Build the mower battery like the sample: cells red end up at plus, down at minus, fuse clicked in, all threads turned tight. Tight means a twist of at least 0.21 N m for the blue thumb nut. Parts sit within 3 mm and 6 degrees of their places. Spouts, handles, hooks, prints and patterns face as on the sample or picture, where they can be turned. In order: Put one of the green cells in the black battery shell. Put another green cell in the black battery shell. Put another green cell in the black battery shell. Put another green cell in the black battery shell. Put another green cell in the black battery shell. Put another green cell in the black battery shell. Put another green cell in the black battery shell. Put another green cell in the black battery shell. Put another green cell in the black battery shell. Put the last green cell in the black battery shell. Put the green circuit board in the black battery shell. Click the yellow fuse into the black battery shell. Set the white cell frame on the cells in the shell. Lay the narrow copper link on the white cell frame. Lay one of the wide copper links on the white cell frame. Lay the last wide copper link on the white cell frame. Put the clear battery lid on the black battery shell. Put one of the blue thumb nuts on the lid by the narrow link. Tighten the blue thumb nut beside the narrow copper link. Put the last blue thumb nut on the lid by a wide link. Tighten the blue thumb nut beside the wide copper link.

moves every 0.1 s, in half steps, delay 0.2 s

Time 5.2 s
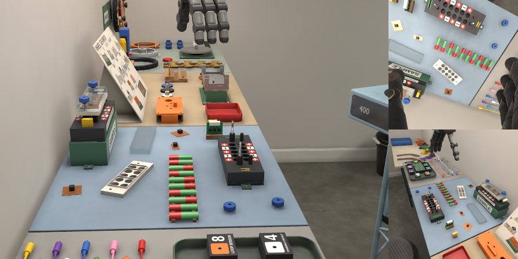C520 R500546544499600500539500408152t500408676i530590678m500590678r470590678e610441546

hold
Ri500503499r500503499
Ri500513494r500513494
Ri500520490r500520490
Ri500528482r500528482
Ri500522485r500522485
Ri500515489r500515489
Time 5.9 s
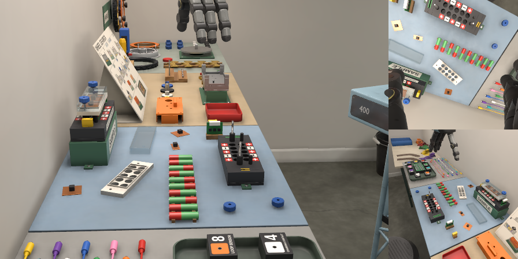C520 R500546544499600500539500408152t500408676i530605672m500590678r470605672e610441546

Ri500508494r500508494
hold
hold
R500506500
R500520500e500518500
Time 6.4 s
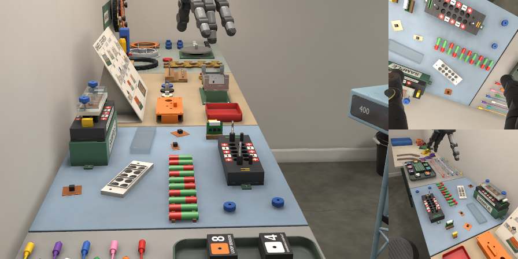C520 R500546544499600500539500408152t500407676i530624658m500590678r470624658e610441546

R500536500e500536500
R500548500e500548500
R500548500e500546500
R500544500e500544500
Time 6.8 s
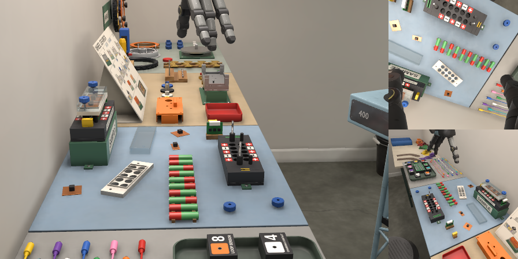C520 R500551544500600500539500408152t500407676i530623658m500590678r470623658e610444546

R500528500e502536500
hold
hold
hold
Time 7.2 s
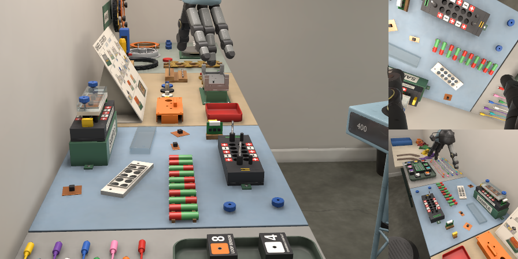C520 R500558544500600500539500408152t500407676i530623658m500590678r470623658e610453546

hold
hold
R498514500500510500500
R496530501500524500500
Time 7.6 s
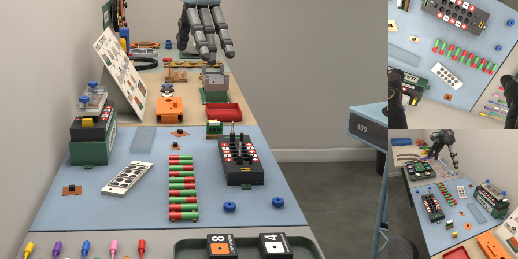C520 R500558544500600500539500408152t500407676i530623658m500590678r470623658e610453546

R492556500500544500500
R490574500500560500500t500502500m500499500
R487590499500572500500t500505500m500495500
R485596499498576500500t500508500m500492500
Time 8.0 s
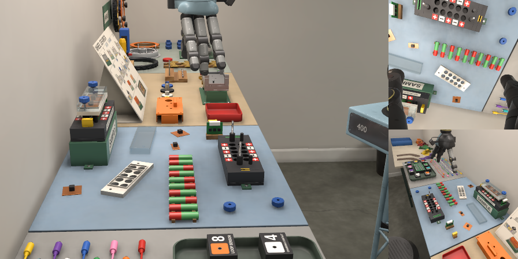C520 R499566544500600500519500402152t500407676i530623658m500590678r470623658e608454546

R485598499498578502500t500510500m500490500
R486598501498580502500t500511499m500490499
R487598499500580502500t500509499m500489499
R485598499500580502500t500507500m500489500
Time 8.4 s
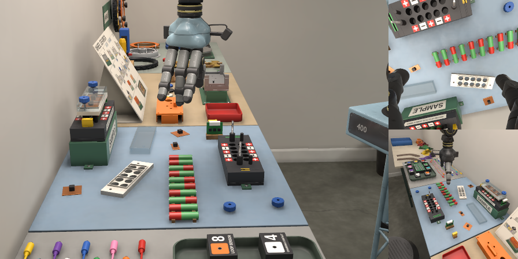C520 R496585544500600499466499406140t500417676i530623658m500580679r470623658e598457545

R485598499500580502500t500506500m500489500
R487598499498580502500t500506500m500489500
R490598500498578502500t500507500m500489500
R490596500498576502500t500508500m500489500
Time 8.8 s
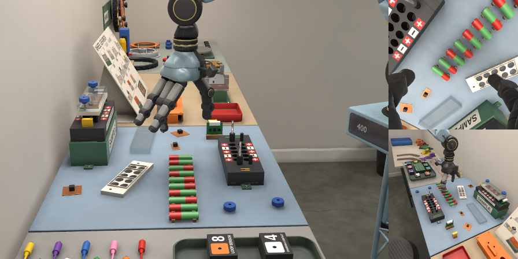C520 R493605544499600500421499439118t500426676i530623658m500567678r470623658e585462542

R492584500500566502500t500508499m500488500
R494570499500552502500t500509500m500489500
R498548498500532502500t500509500m500495500
R500530500500516502500t500509500m500496500
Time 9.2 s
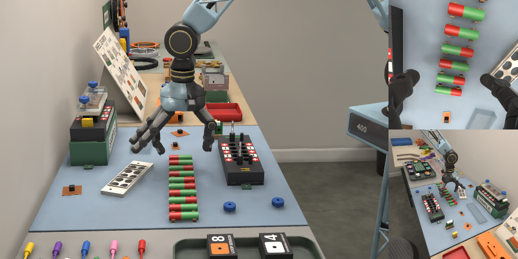C520 R491623544498600500401498485096t500434676i530623658m500553678r470623658e573470537

R500516500500506502500t500509500
R500508500t500509500
R500504500t500501500i500501499m500494500r500501499
Rt500511499i500498501m500479497r500498501
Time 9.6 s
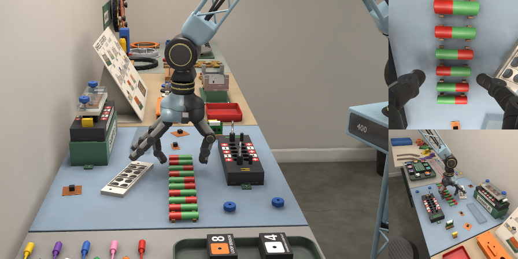C520 R491629544497600500400497496082t500443676i530623658m500548678r470623658e568473534

Rt500501500i500501498m500501500r500501498
Rt500504500m500501500
Ri500505496m500512501r500505496
hold
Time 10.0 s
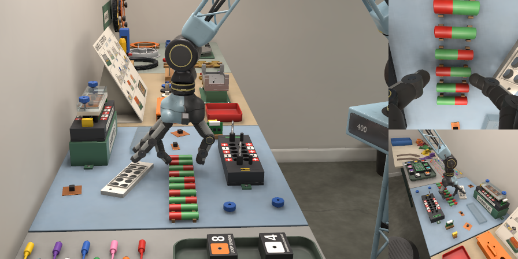C520 R491629544497600500400497496066t500450676i530619662m500539677r470619662e568473534

R500504500
R498510500i500504496r500504496
R498518500
R498524500500498500500
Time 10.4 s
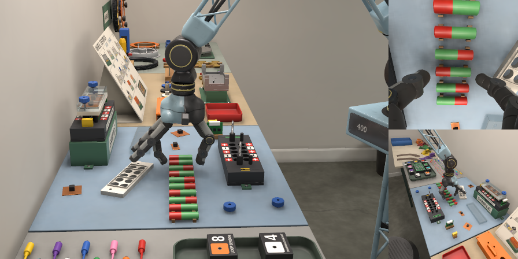C520 R491630544497600500400497496074t500450676i530622659m500548678r470622659e568473534

R500522502i500504496r500504496
R500518502i500503497m500499500r500503497
Rt500504500m500496500
R500504500t500505500m500495500
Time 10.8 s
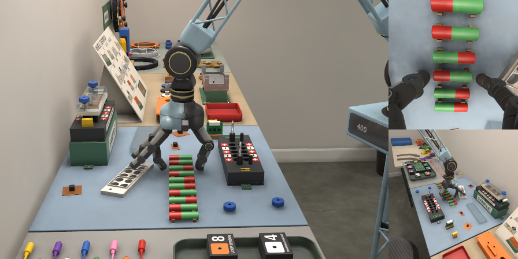C520 R490634544497600500400497495075t500450676i530621660m500548678r470621660e565475534

Rt500505500i500504496m500495500r500504496
Rt500505500m500495500
Rt500505500m500495500
Rt500505500m500495500
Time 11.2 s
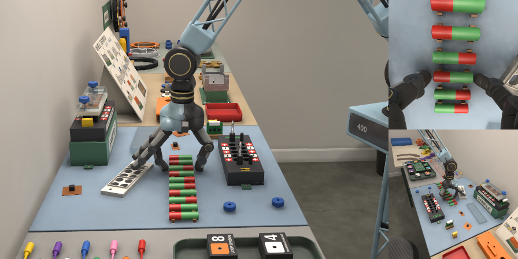C520 R490635544498600500400498495068t500452676i530620661m500543678r470620661e565476534

Rt500505500m500495500
Rt500501500m500499500
Rt500504499i500502498m500494499r500502498
Ri500499501r500499501
R500496500t500505499i500497502r500497502
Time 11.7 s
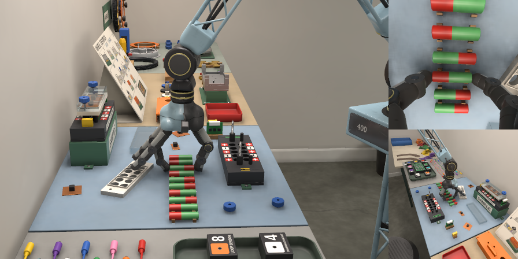C520 R490635544498600500400498495063t500454676i530620661m500540678r470620661e564476534

R502486500i500497502r500497502
R508460498i500497502r500497502
R515434494500500500500i500494504r500494504
R530412489i500493505r500493505
R549404483
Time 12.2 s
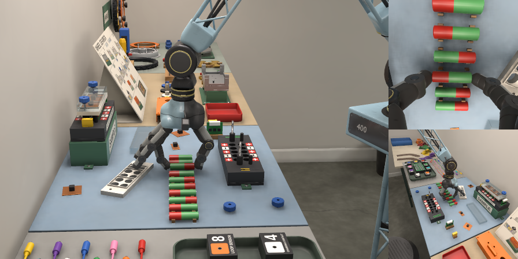C520 R491632544497600500400497495061t500455676i530616664m500539678r470616664e567474534

R571408478i500495503r500495503
R588422474
R603448468
R611470464i500498501r500498501
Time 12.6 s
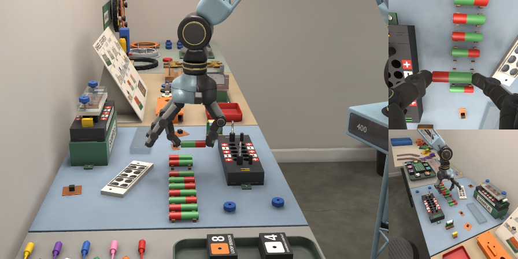C520 R500614541497600500400497495061t500455676i530609669m500539678r470609669e584463534

R615498463
R611524464
R600552469
R581572475
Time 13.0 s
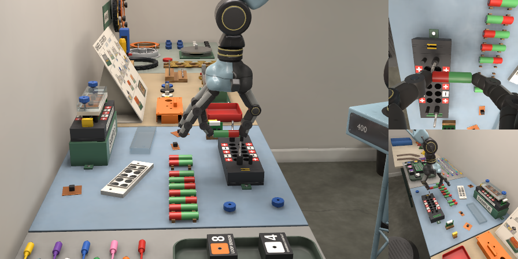C520 R521607534496600500400496495061t500455676i530606670m500539678r470606670e605455536

R556574483
R535564490
R517542494
R506524499
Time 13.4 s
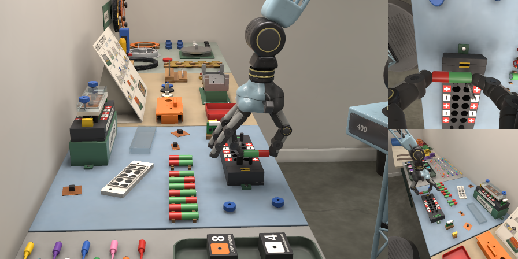C520 R538619529497600500400497495061t500455676i530606671m500539678r470606671e606455534

R500510500t500502500m500498500
Rt500499500m500501500
hold
Rt500499500m500501500
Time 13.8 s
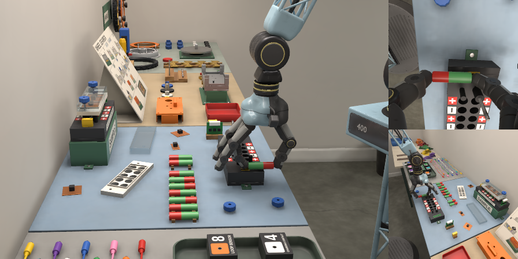C520 R540625528497600500400497495062t500455676i530606671m500539678r470606671e601457532

R500500500t500499500m500501500
Rt500497500m500502500
Rt500496500m500503500
Rt500497500i500502499r500502499
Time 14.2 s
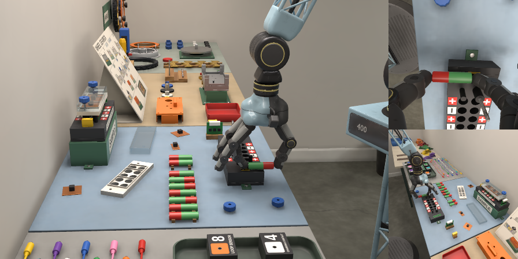C520 R540625528498600500400498495064t500453676i530606671m500541678r470606671e601457532

Rt500499500i500510493m500503500r500510493
Rt500501500i500514490r500514490
R500492500i500514490m500502500r500514490
R500482500500498500500i500512491m500499500r500512491
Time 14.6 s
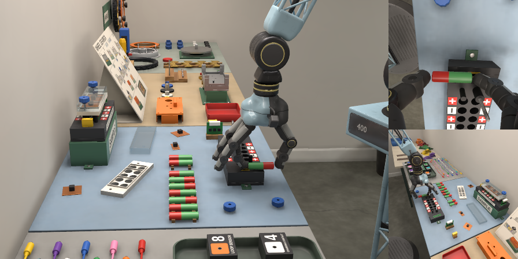C520 R540625528498600500400498495070t500451676i530608669m500543678r470608669e601457532

R502474500500486500500t500504500m500496500
R504472501500472500500t500507500m500492500
R506480501500452500500t500510500m500489500
R509490502500436500500t500512500m500488500
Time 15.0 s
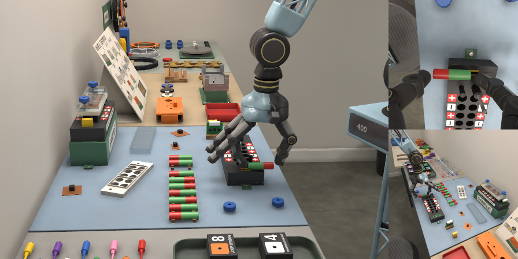C520 R540622528497600500400497492069t500452676i530624657m500544678r470624657e604455533

R510498500500428498500t500512500m500488500
R509500502500426498500t500512500m500489500
R509500502500426500500t500512500m500495500
R511500502500426500500t500510500m500495500
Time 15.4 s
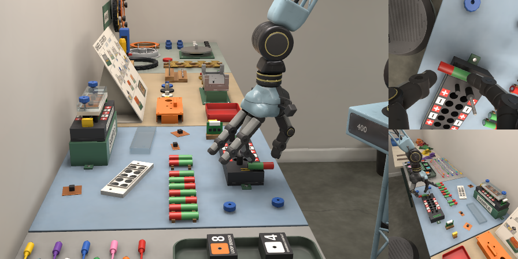C520 R542620528498600499412497453045t500463676i530625657m500531678r470625657e607454537

R510500500500426500500t500505500m500496500
R508500500500426498500t500501500m500498500
R508498500498426498500t500503499i500497503m500494498r500497503
R509498502496428499500t500502500i500499500m500499500r500499500
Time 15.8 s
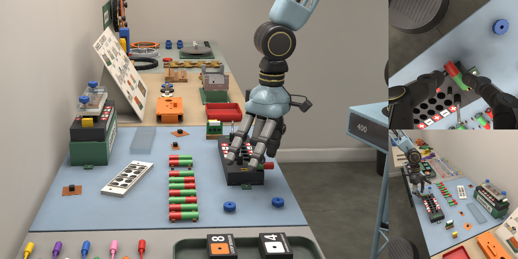C520 R544620528498600499447498415026t500474676i530625657m500524678r470625657e608454539

R509500502496440501500t500503499i500499501m500496499r500499501
R504500501496454501500t500503499i500496503m500496499r500496503
R502500500496474501500t500499501i500502499m500502501r500502499
Rt500499501m500503501
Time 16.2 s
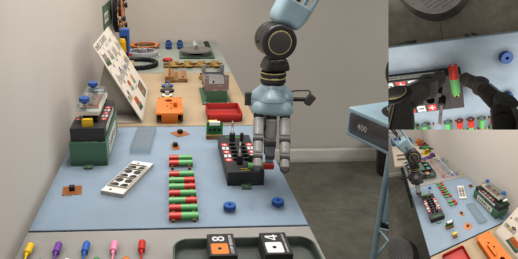C520 R546620528500600496493496400021t500476675i530623658m500521677r470623658e608454542

R502500502500498500500t500499501
hold
R500500500
R500502500
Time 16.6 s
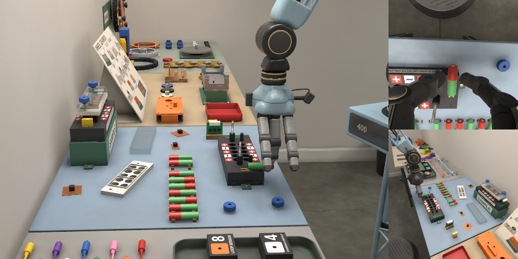C520 R546620528500600495505495400022t500476676i530624657m500521678r470624657e608454543

R500506500
R502512500
R502520500
R502524500
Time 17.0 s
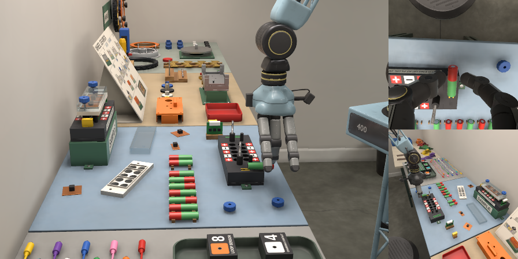C520 R546620528500600495505495400022t500476676i530624657m500522678r470624657e608454543

R502524500
R500520502
R500516502
R500510500
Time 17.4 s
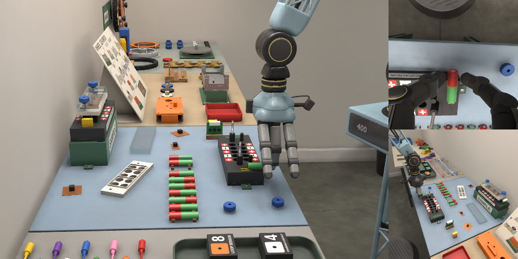C520 R547625528500600495505495400022t500476676i530624657m500522678r470624657e603455543

R500506500
hold
hold
Rt500503500m500498500
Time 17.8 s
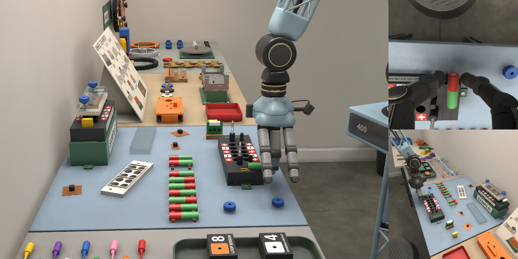C520 R547627528500600495505495400022t500476676i530624657m500522678r470624657e600456543

Rt500505500m500496500
Rt500505500
Rt500505500m500496500
Rt500501500m500499500
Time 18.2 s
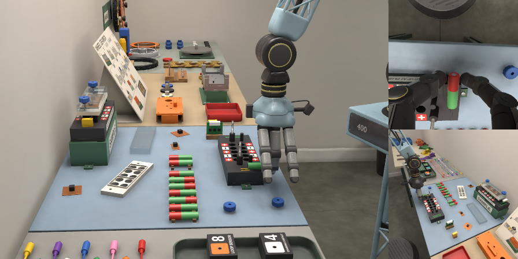C520 R547627528500600495505495400019t500478676i530624657m500520678r470624657e600456543

Rt500501499i500497502m500497499r500497502
R500498500i500495504r500495504
R500492500t500503499i500494505m500496499r500494505
R500486500
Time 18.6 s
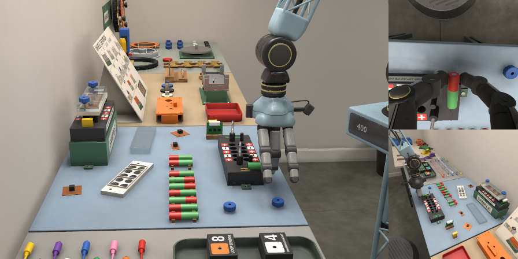C520 R547627528500600495505495400016t500480676i530624658m500519678r470624657e600456543

R498476500i500496503r500496503
R498468498498500500500
R496460499499500504500
R494458499499500506500
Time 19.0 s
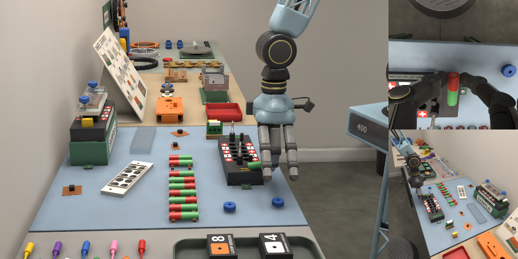C520 R546624528500600495505495400015t500481676i530618662m500519678r470618662e603455543

R489456498500500510500
R484458500499500513500
R479462499499500515500
R477468499499500513500
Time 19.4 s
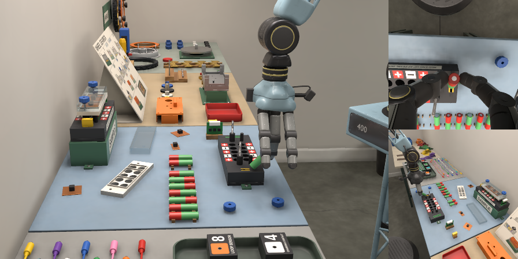C520 R545616528496600495505495400015t500481676i530616663m500519678r470616663e613452543

R479478499500500508500
R484486500499500506500
hold
hold
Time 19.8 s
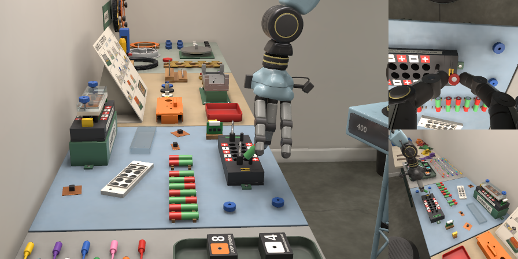C520 R541609528487599494505495400015t500481676i530616663m500519678r470616663e621451543

hold
R501498514501508494500t500503499i500500501m500494498r500500501
R501498533501520485500t500506498i500495504m500490496r500495504
R496498563500540475500i500492505r500492505
